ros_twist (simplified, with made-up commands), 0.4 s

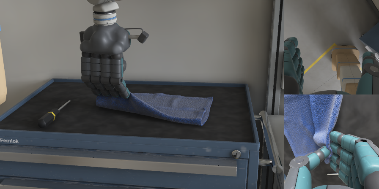R 334 -559 76, 4 -7 -100, -54 83 -8, 0, tips 0 -17 180, 43 6 183, 14 6 183, -14 6 183, -43 6 183. L 652 241 98, 0 0 -100, 0 -100 0, 156, tips 0 97 180, 43 -93 183, 14 -93 183, -14 -93 183, -43 -93 183. Camera -586 -41 407, 79 -53 -32, -56 -82 -3

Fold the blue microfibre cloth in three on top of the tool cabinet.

right_twist: {linear: {x: 0.003, y: -0.050, z: 0.069}, angular: {x: 0.00, y: -0.02, z: -0.14}}
right_gripper: {position: 0.000}
right_thumb: {thumb_x: 0.000, thumb_y: 0.000, thumb_z: 0.000}
right_index: {index_x: 0.000, index_y: 0.000, index_z: 0.000}
right_middle: {middle_x: 0.000, middle_y: 0.000, middle_z: 0.000}
right_ring: {ring_x: 0.000, ring_y: 0.000, ring_z: 0.000}
right_little: {little_x: 0.000, little_y: 0.000, little_z: 0.000}
left_twist: {linear: {x: 0.000, y: 0.000, z: 0.000}, angular: {x: 0.00, y: 0.00, z: 0.00}}
left_gripper: {position: 0.156}
left_thumb: {thumb_x: 0.000, thumb_y: 0.000, thumb_z: 0.000}
left_index: {index_x: 0.000, index_y: 0.000, index_z: 0.000}
left_middle: {middle_x: 0.000, middle_y: 0.000, middle_z: 0.000}
left_ring: {ring_x: 0.000, ring_y: 0.000, ring_z: 0.000}
left_little: {little_x: 0.000, little_y: 0.000, little_z: 0.000}
